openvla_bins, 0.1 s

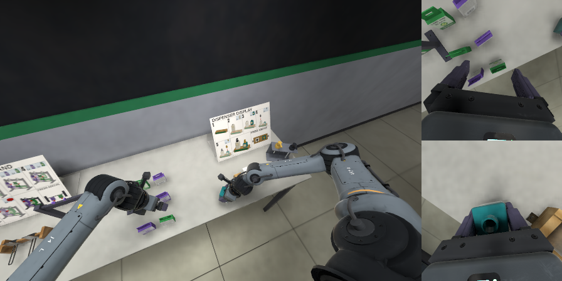R 73 294 834, -33 48 82, 40 -71 58, 61. L -243 273 654, 7 48 88, 96 20 -19, 94. Base. Camera 879, 0 -63 -78

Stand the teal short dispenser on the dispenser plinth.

128 128 128 128 128 128 131 128 128 128 128 128 128 255 128 128 128
